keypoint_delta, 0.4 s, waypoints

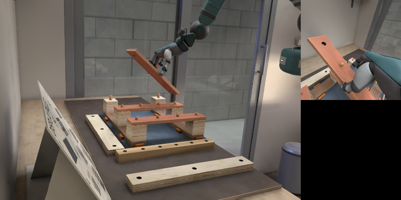R 29 151 1113, -35 85 -38, -73 1 69, 33, tips 15 14 124, 15 79 125, 7 45 63. Base. Camera 414, 1 24 97, 100 -5 0

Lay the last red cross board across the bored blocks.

R468500637465502526498501517t500514499i501487498m500500500 B500500500
